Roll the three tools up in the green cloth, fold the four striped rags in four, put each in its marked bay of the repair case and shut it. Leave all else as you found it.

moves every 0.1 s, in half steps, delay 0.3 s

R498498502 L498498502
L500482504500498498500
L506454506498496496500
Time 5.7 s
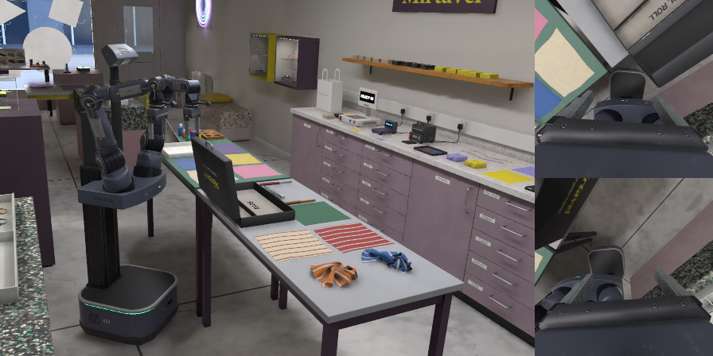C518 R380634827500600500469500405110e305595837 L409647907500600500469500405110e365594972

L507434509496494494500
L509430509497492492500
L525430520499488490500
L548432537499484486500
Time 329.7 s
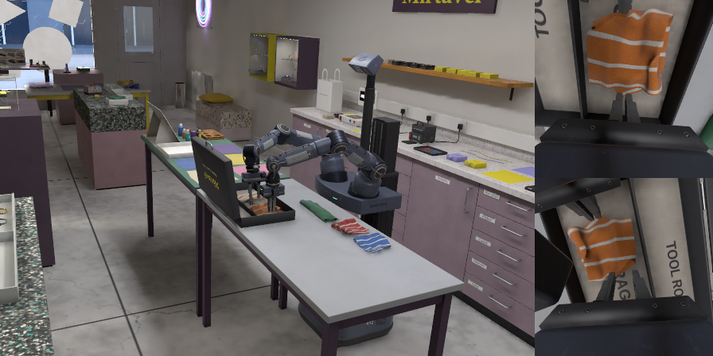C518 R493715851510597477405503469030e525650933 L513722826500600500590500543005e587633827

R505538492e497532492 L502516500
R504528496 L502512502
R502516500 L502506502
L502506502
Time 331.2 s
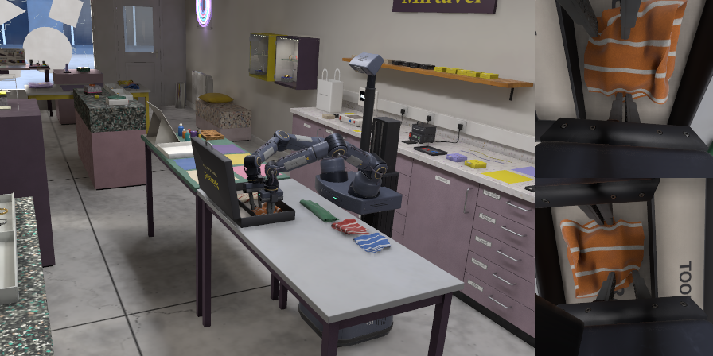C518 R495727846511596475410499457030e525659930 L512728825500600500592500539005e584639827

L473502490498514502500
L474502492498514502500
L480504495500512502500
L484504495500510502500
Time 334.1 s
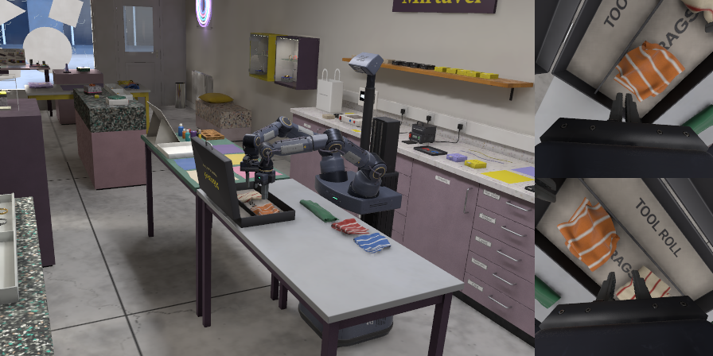C518 R489704864503599490404506526030e527641937 L505704824500600500551500586005e582633833

R499488512504530500500 L506486506500466500500
R501488512504530500500 L508488507500464500500
R501488512504530500500 L507488509500466500500
R501488510504530500500 L505488508500466500500
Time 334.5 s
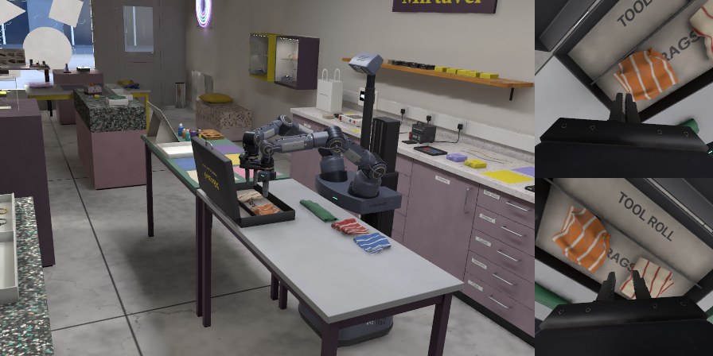C518 R488701866502600493412505547030e528639937 L506702825500600500527500596005e583631834

R501488510504530500500 L504488506500466500500
R501490510504530500500 L506488506500466500500
R501490510504530500500 L505488508500466500500
R501488510504532500500 L505488508500466500500
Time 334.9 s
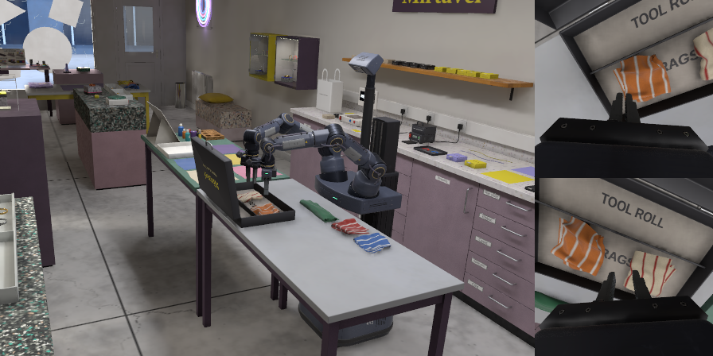C518 R488699868501600495425503566030e529636938 L506699826500600500502500600005e584628836

R501488510502532500500 L505490508500466500500
R501490510502528500500 L506490506500468500500
R501492510502522500500 L504490506500474500500
R502492506502518500500 L504492506500480500500
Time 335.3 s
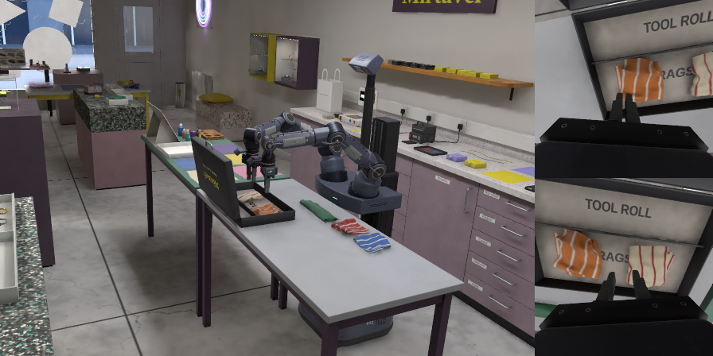C518 R488697870500600498441501581030e531634937 L507697828500600500477500597005e584626837

R502494504502514500500 L504494504500484500500
R502496504
R502498502500504500500
hold
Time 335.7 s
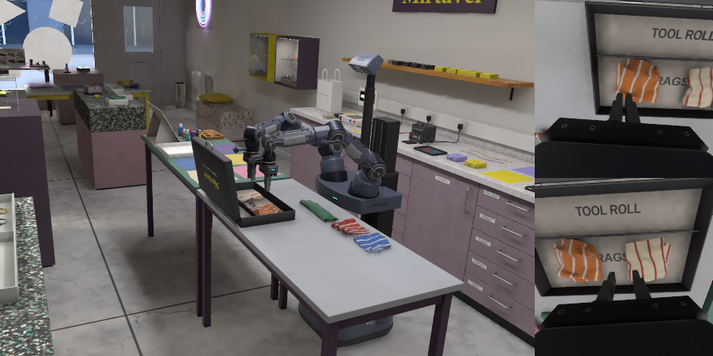C518 R488696871500600500455500589030e531633937 L508696829500600500460500592005e585625839

hold
hold
L502498502
hold
R502500500
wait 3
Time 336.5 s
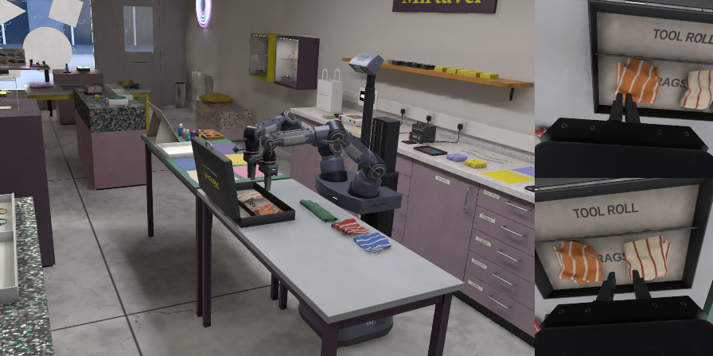C518 R487695872500600500458500591030e532633937 L508695829500600500458500591005e585624839

B500502500
B498508500
B495516500
L506498498500498502500 B493525500
B491534500
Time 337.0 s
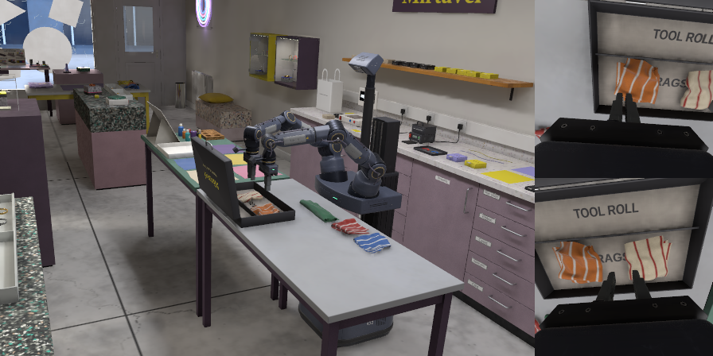C518 R488696871500600500458500591030e532633937 L508695828500600500458500591005e585624839

B489542500
B487548499
B486554499
B484559500
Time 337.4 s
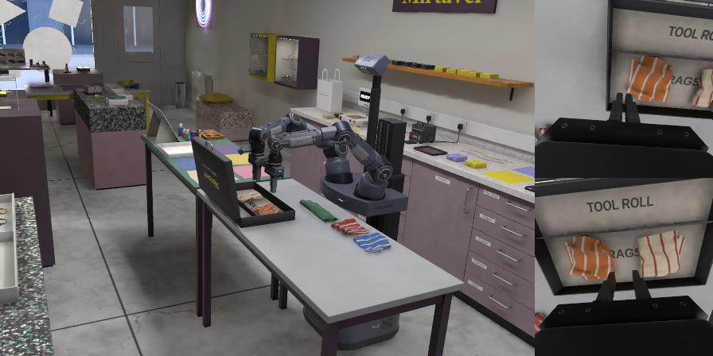C518 R496696862500600500458500591030e538633929 L516695819500600500457500590005e592624831

B482564500
B482567500
B482568500
L500500500 B482568500
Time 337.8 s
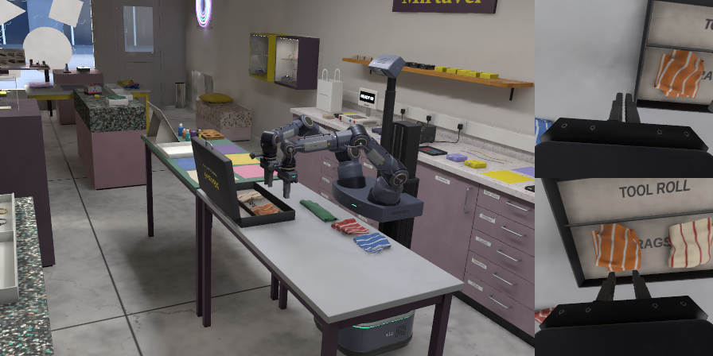C518 R511696844500600500458500591030e553633912 L531695801500600500457500590005e607624814

B481568499
L502498502 B482567499
B482565500
B484560500
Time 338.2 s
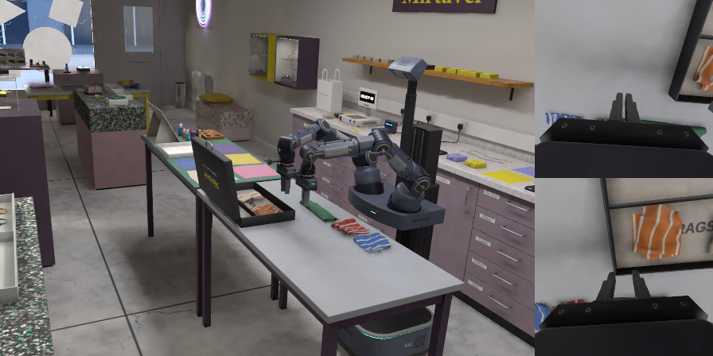C518 R531696821500600500458500591030e573633889 L551696778500600500457500590005e626624791

B485556500
B487550500
B488544500
B490536500
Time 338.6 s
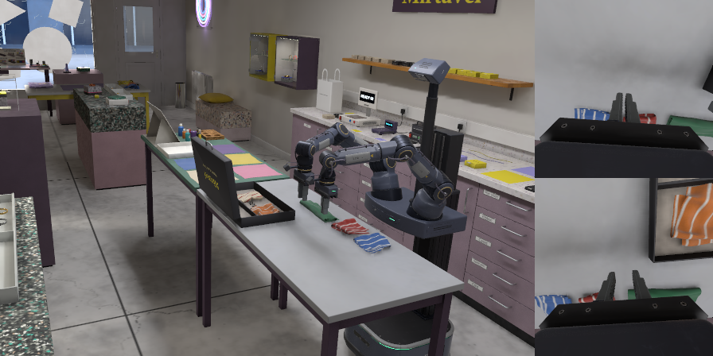C518 R549696799500600500458500591030e591633867 L569695757500600500457500591005e644624769

B492529500
B494520500
B497511500
hold
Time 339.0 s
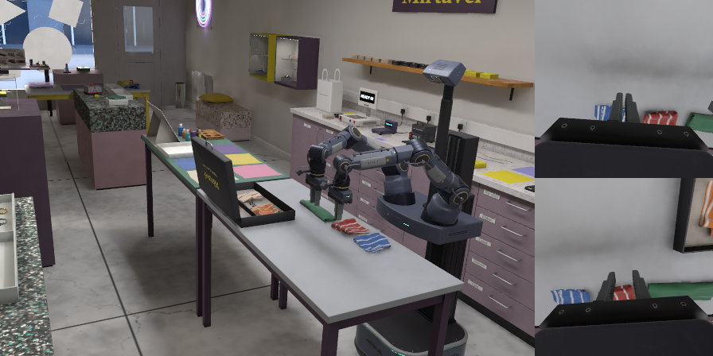C518 R561696785500600500458500591030e604633852 L581696743500600500457500591005e657624754

hold
hold
hold
hold
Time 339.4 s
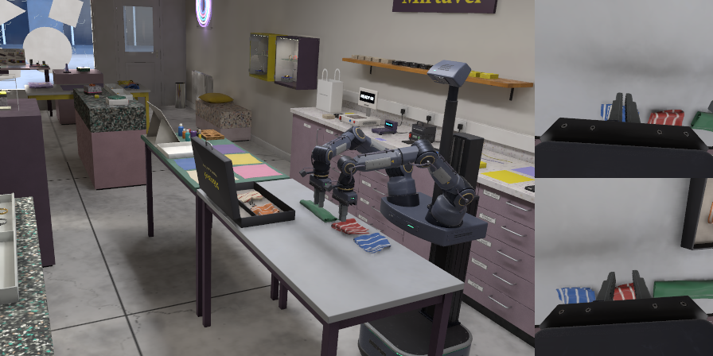C518 R563696782500600500458500591030e608633848 L584696740500600500457500591005e661624750

R519504509500500500520 L519504509500500500540
R537512519 L537512519500500500540
R554516528 L556516526500500500540
R566520531 L566520529500500500540
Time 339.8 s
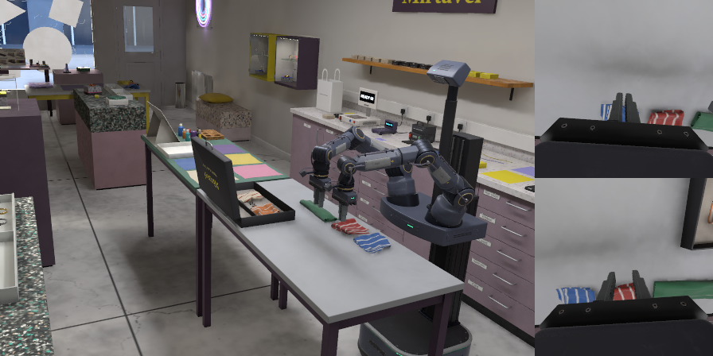C518 R564696782500600500458500591030e608633848 L584696740500600500457500590005e661624750

R572522533 L572524531500500500531
R568522533 L570522531
R568524533 L570522531
R570524531e510478531 L570522531
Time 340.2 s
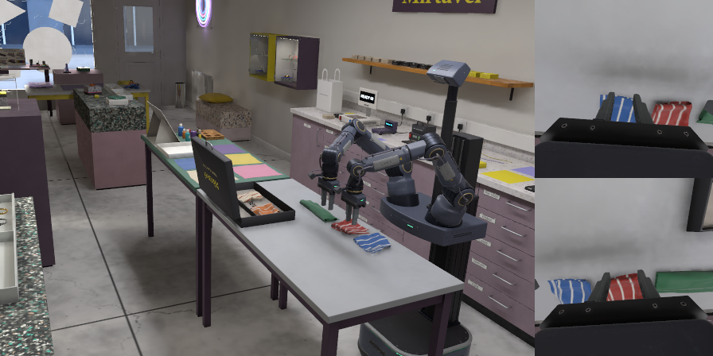C518 R576700788499600500458500591050e609626856 L596700745500600500458500591040e669617749

R562518528 L562520528
R554516526 L553518524
R545514519 L543514519
R535510514500498498500 L533510514
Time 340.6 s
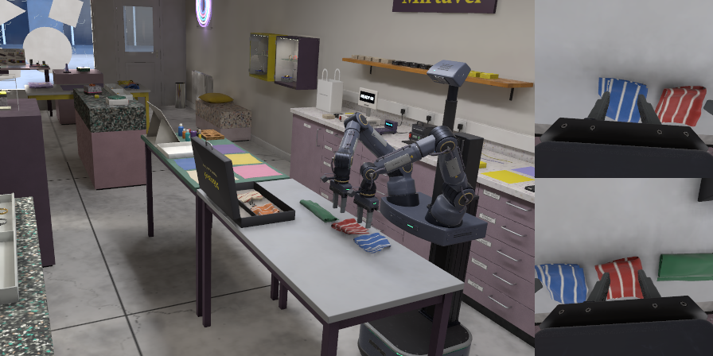C518 R590705794499600500458500591050e613619863 L610705751500600500457500590050e679609749

R519504509 L519504509
hold
L502500502
hold
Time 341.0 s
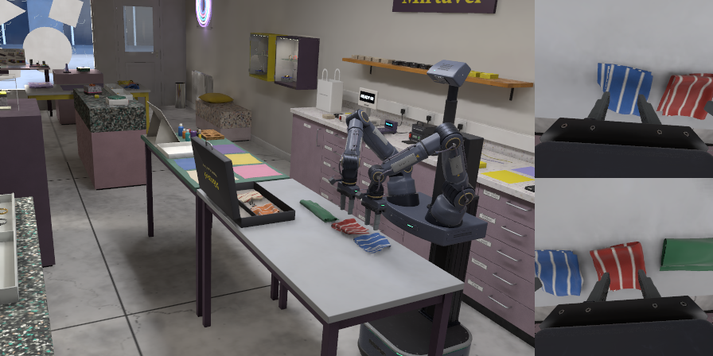C518 R598708798500600500457500590050e615616866 L618708755500600500457500590050e684606750

R502502502500500500492 L502500502500500500492
R504512506500498500500 L503510510500502500500
R505524512500496500500 L505522520500504500500
R507536518500492500500 L504534530500508500500
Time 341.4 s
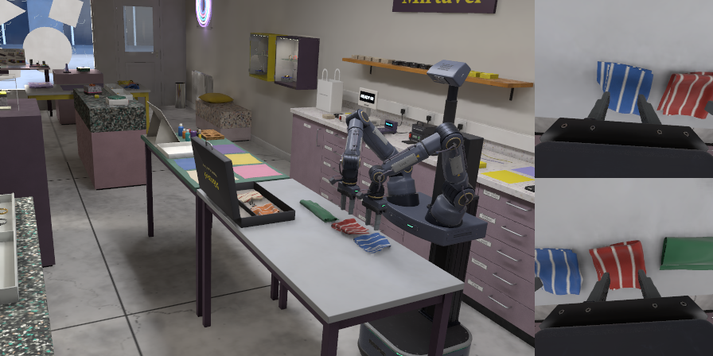C518 R598708798500600500457500590050e615615867 L619708755500600500457500591050e684606750

R508544523500490500500 L504542536500510500500
R508550523500492502500 L506548536500508500500
R507550518500494502500 L506550530500506500500
R505548510500496500500 L505548520500504500500
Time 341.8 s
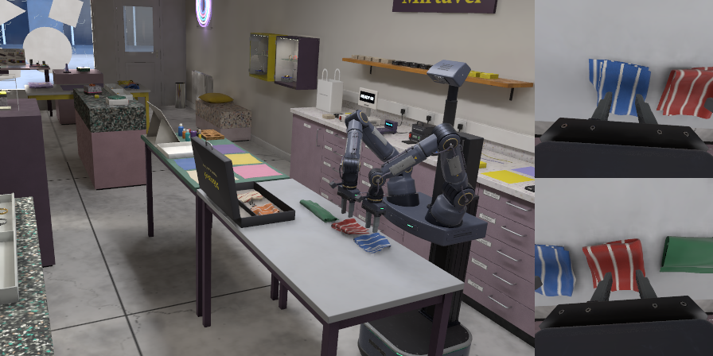C518 R599713800500600500454500589042e614616867 L619713758500600500460500592042e682607750

R502540504 L501542508
R502534502e484522493 L502536502
R502524502 L502528500
R502514502 L502516500
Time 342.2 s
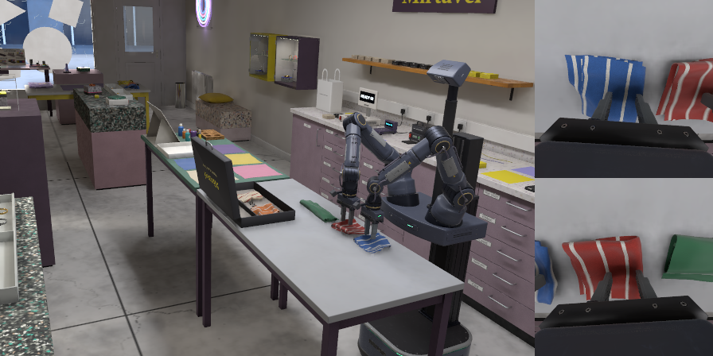C518 R600725804500600500450500587042e612619866 L620724765500600500465500594042e675610752

hold
hold
hold
hold
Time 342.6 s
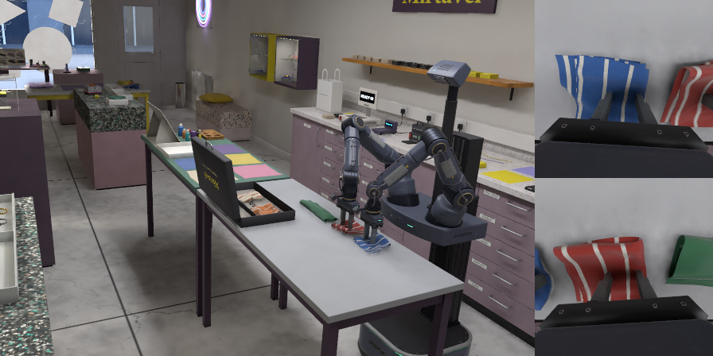C518 R600729804500600500450500587042e610622865 L620729765500600499465501594042e672613752

R502504500500500500494 L502506502502502500494
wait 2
R502504502500500500494
R502504502500500500494
R502506502502500500494 L502506502502500500494
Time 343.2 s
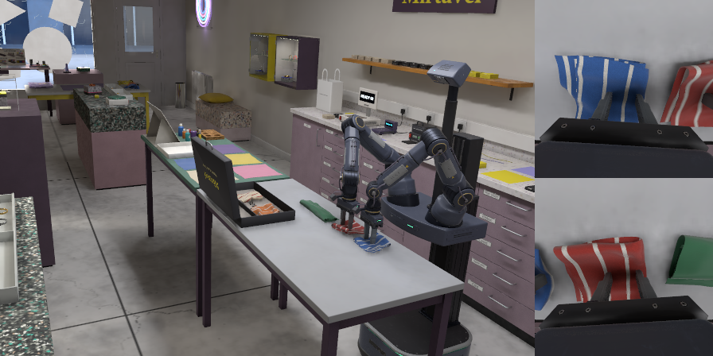C518 R600729804500600500450500587040e610622865 L620729765500600499466501594042e672613752

R502506502502500500494
R502504502500500500494 L502506502502500500494
R500506504500500500494
R500506504500500500494 L502506502502500502494
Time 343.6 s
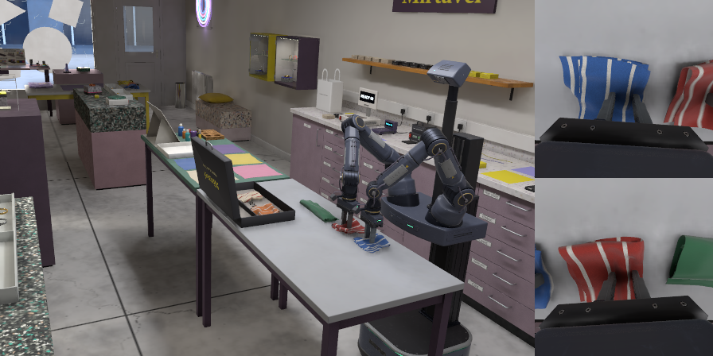C518 R600729804500600500450500586028e610622865 L620729765500600499466501594030e672613752

R502504504502500500494
R502506502502500500494 L502506502502500500494
R502506502500500500495
L502506502500500500495
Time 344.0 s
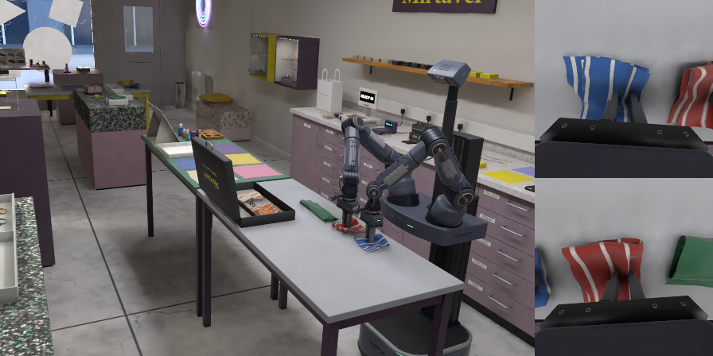C518 R600729804500600500449500586017e610622865 L620729765500600499466501594020e672613752

R502504502500500500496
L504506502502500500497
hold
L504506502502500500497
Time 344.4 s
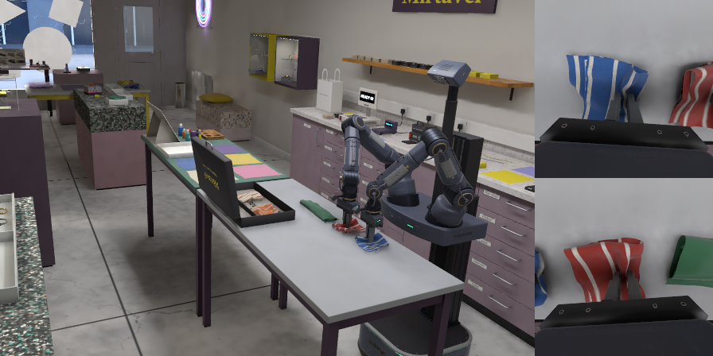C518 R600729804500600499449500586012e610622865 L620729765500600499466501594011e672613752

hold
L502506502500500500497
hold
hold
L504506502
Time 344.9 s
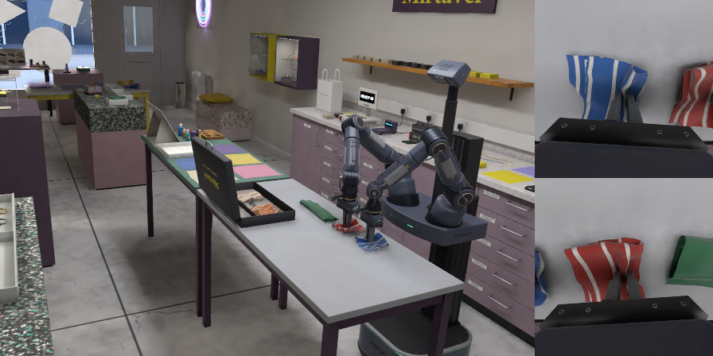C518 R600729804500600500449500586011e610622865 L620728765500600500466500594010e672613752

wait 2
R502506502502500500490 L504506502502500500495
hold
R502502502 L502504502
R502500502 L502502502
R500498502 L504498502
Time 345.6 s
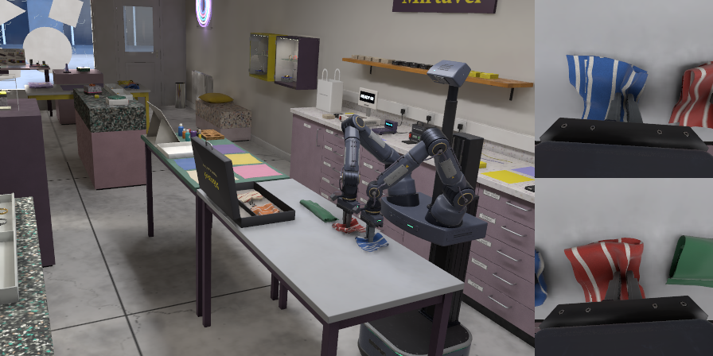C518 R600729804500600500449500586011e610622865 L620729765500600499466501594010e672613752

R502492502 L504494502
R502482502 L502484500
R502474502 L502474500
R502466500 L502466500
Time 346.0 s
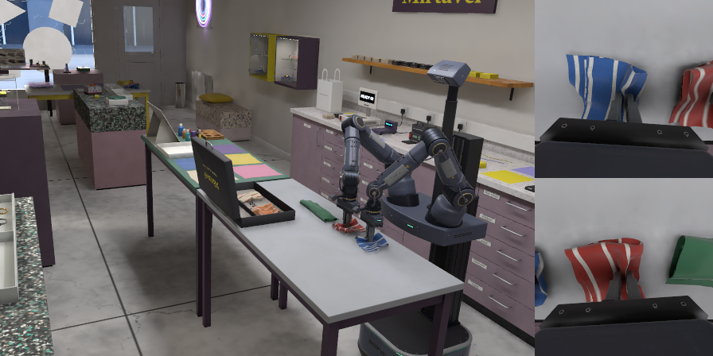C518 R600728804500600500449499586010e610622865 L620728765500600500466500594008e672612752

R502460500 L502460502
R502450500 L500448500
R498442502 L500440498500498500490
R492440499500502498500 L494436494e526486496
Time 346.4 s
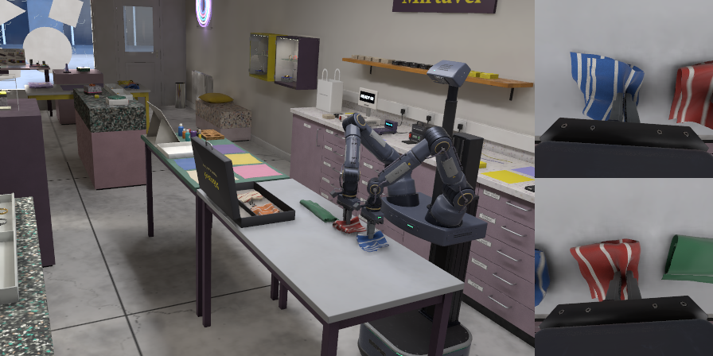C518 R600724804500600500449499586010e612620867 L620724765500600500466500594004e675610752

R486440497 L489438487500498498500
R476442496500504500500 L482444477500496498500
R470446494500506500500 L478448472500494500500
R464450494500506500500e498504504 L474452468498494500500
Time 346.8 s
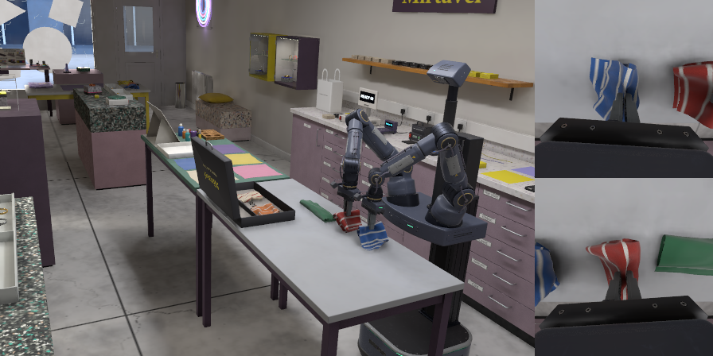C518 R600712804500600500450500587010e615615870 L619712764499600500465499594004e682606752

R460452493500506500500e494506502 L470454466498494500500
R462460495500506500500 L474460468500494500500
R468466494500506502500 L480466473500494500500
R476472496500504502500 L483472479
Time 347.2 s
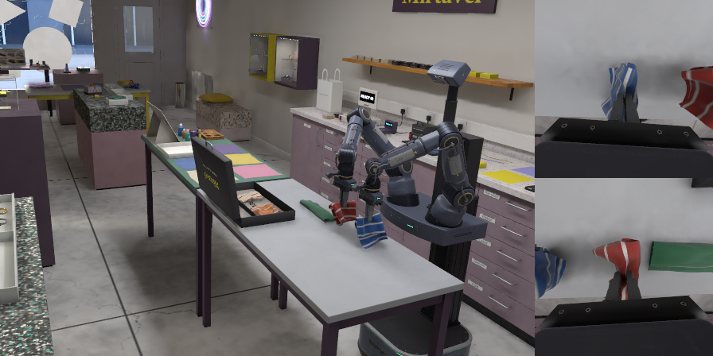C518 R593701802500600500453500588010e616614872 L614700758500600500462500592003e684606751

R482478497500502500500 L487480483500496500500
R490488499500502500500 L493488491
hold
hold
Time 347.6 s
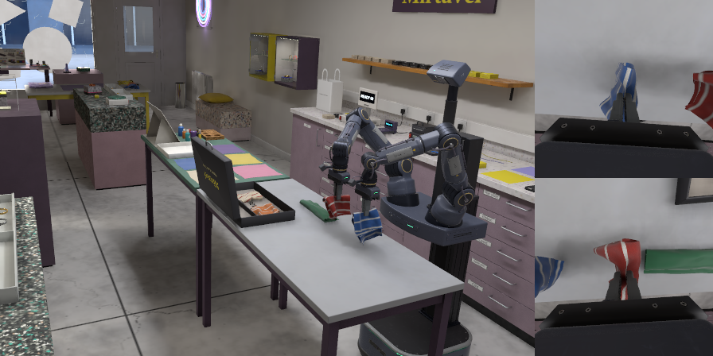C518 R586693801500600500457500590010e616614871 L609693753500600500458500591003e682606751

hold
R502498500 L502498500
hold
hold
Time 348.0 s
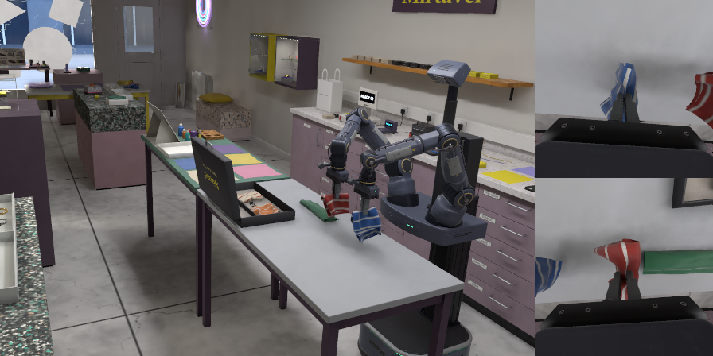C518 R585692801500600500457500590010e616614870 L608692751500600500457500590003e682607751

hold
hold
hold
hold
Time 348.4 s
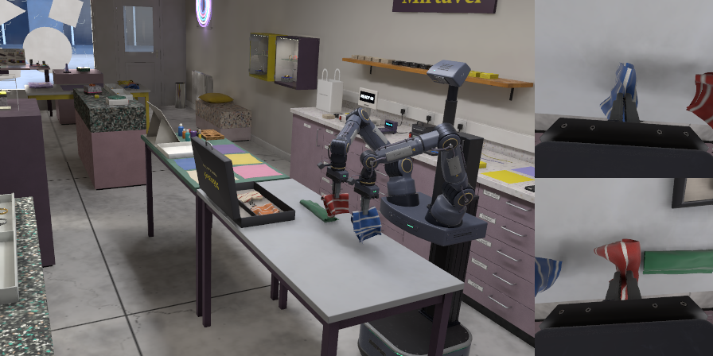C518 R585692801500600500457500590010e616614870 L608692751500600500457500590003e682607751

hold
hold
hold
R498498504500492500500 L504502494498500500500
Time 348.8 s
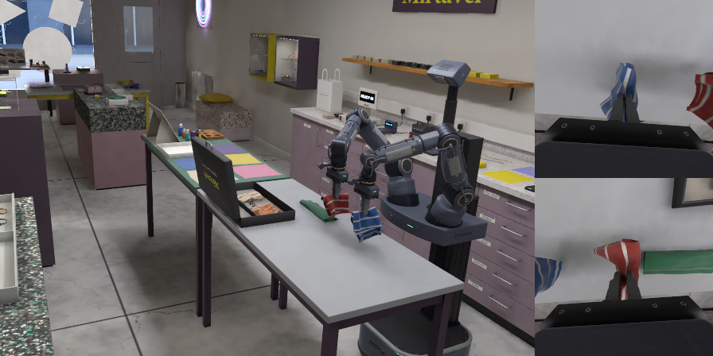C518 R585692801500600500457500590010e616614870 L608692751500600500457500590003e682607751

R494498504500482500500 L509506485496500500500
R490500505498472500500 L514510475494500498500
R488500505500466500500 L518512471494500498500
R487498507500466500500 L518514469492500497500
R488498505500466500500 L518514467492498497500
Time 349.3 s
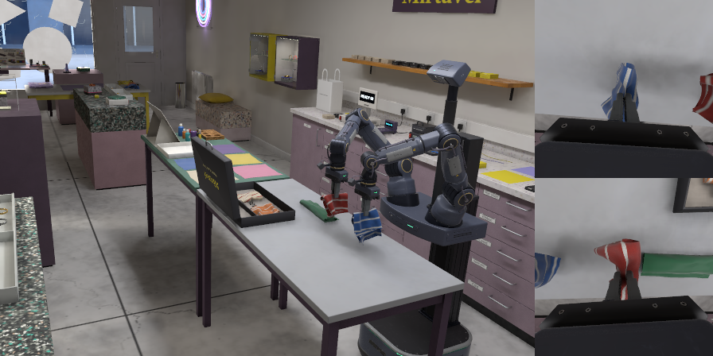C518 R584692801500600500450500586010e615615871 L609693749501600499458502591003e682607750

R487498507500464500500 L516514467490498495500
R487498507500466500500 L516516469488500495500
R485498507500466500500 L518518469486500493500
R488500505500466500500 L518516471484500493500
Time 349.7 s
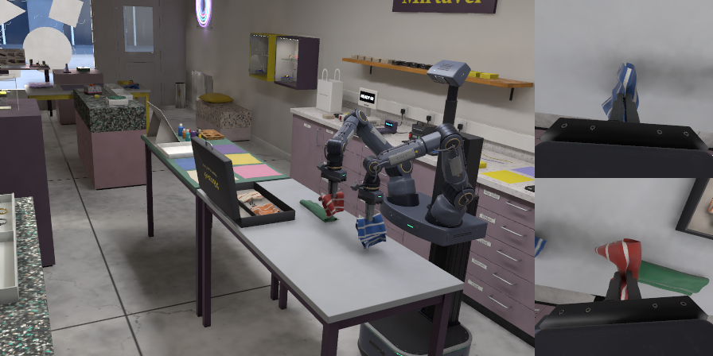C518 R581692802500600500430500571010e614616872 L612696742503600494457507590003e683607749

R488500505500464500500e485516507 L516516471481500491500
R487498507500464502500 L518520469479500491500
R485498507500464502500 L518522469477500488500
R487498507500466500500 L518520467477500488500
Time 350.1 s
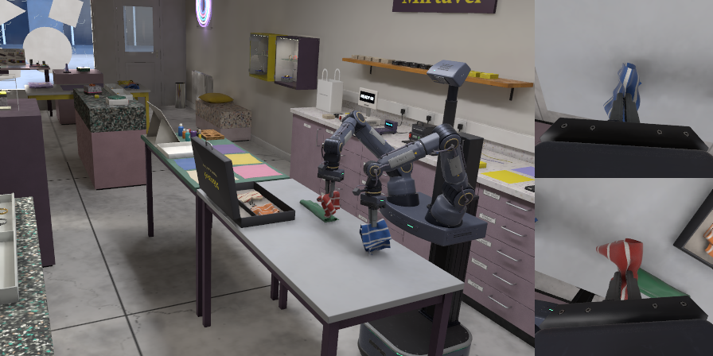C518 R577692803500600501414500551010e612618872 L615700735508598483458518589003e682607750

R488498505500466500500 L516520469475500488500
R488500505500466500500 L516520471475500488500
R487500507500466500500 L514522473475500488500
R487498507500466500500 L514522475475500488500
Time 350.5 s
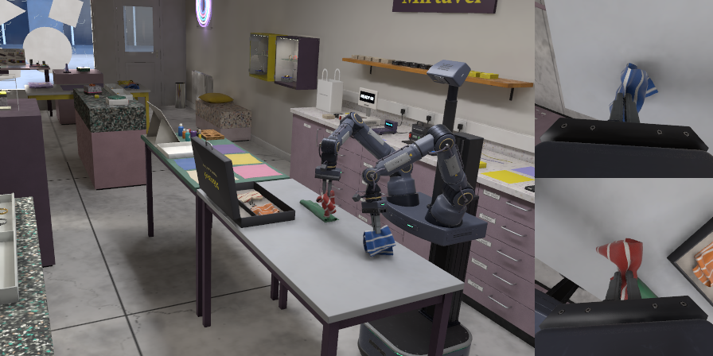C518 R574692805500600500404500527010e610621874 L619705728515593468460536584003e677609752

R488498505500464500500 L513524479473500488500
R488498505500464500500 L513524481473500488500
R490498505500468500500 L509522485475500488500
R492498505500474500500 L507518488481500491500e465526512
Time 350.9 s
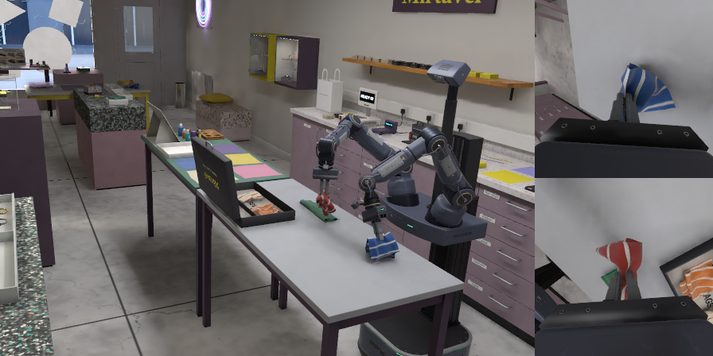C518 R571692806500600500400500502009e608623874 L621710723523584451464554576003e671611755

R494498504500480500500 L507514490484500493500e474524506
R494498504500484500500 L507512492486500495500
L504506496
hold
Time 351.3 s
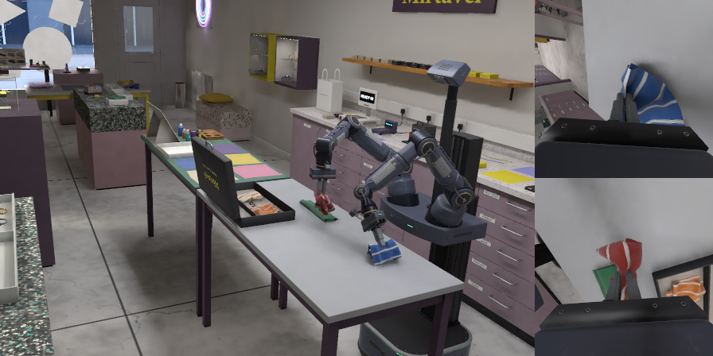C518 R569692807500600500402500479009e607624875 L623714719529573438469568566003e663616759

L502498500500500498500
hold
hold
hold
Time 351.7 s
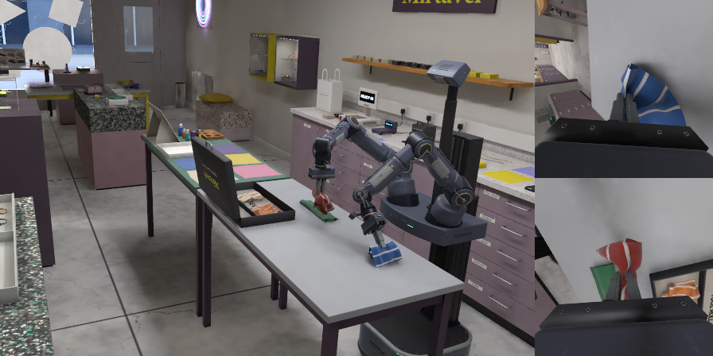C518 R568692807500600500403500474009e606625875 L623715718530570435470572563003e660618760

hold
hold
L504500500
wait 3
L500500494506502502500
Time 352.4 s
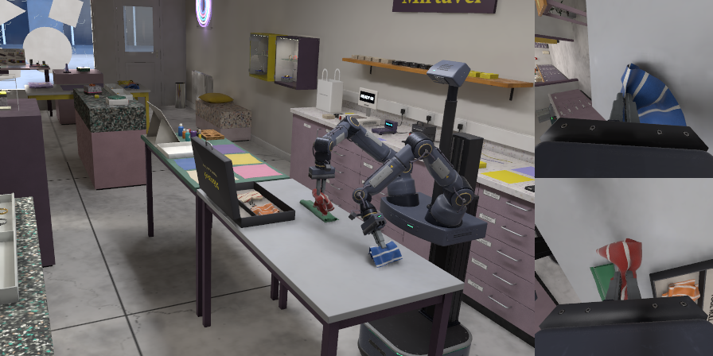C518 R568692807500600500403500474009e606625875 L623716718531569435471572563003e660618760

L499502488516504505500
L497506482524506508500
L497508480528508508500
L497508478530508508500
L497506478529508510500
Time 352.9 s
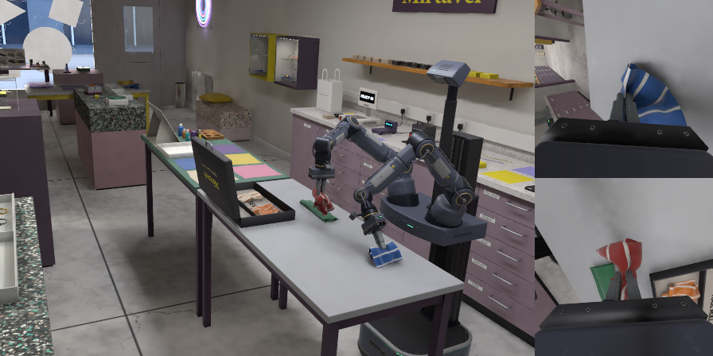C518 R568692807500600500403500474009e606625875 L623716717529573438471568567003e662618758

L496508478529508510500
L495508480529508510500
L496508478529508510500
L496508478529508512500
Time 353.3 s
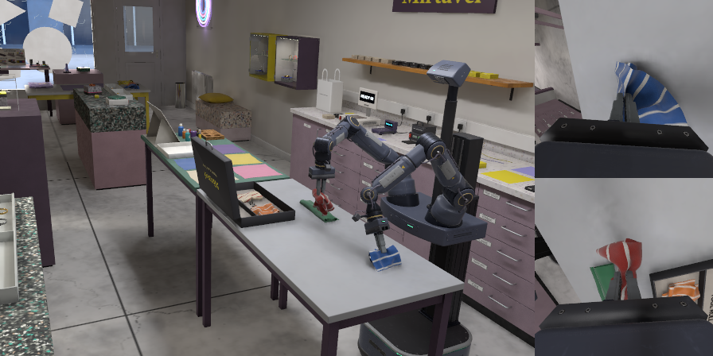C518 R568692807500600500403500474009e606625875 L622718713521586454471551581003e669616749

L496510478529510512500
L496508478529510512500
L496508478529508512500
L496510478527508512500
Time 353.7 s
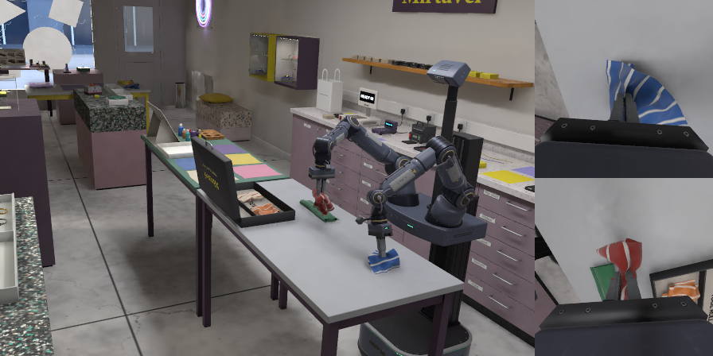C518 R568692807500600500403500474009e606625875 L621720708512595473473530592003e676618740

L497510480525508512500
L497508484523508512500
L499504488517506509500
L499502492514504507500
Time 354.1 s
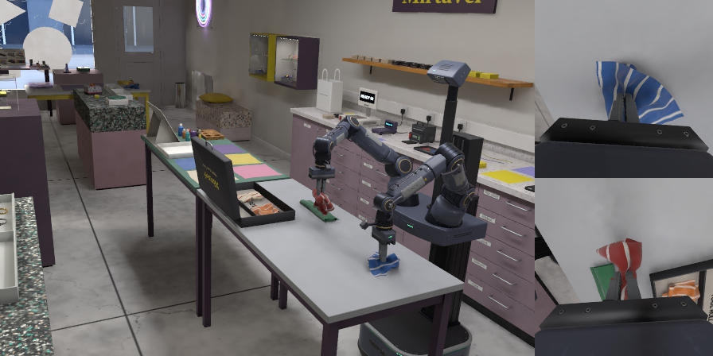C518 R568692807500600500403500474009e606625875 L619722703503600493478508597003e681623730

L500502496
hold
hold
hold
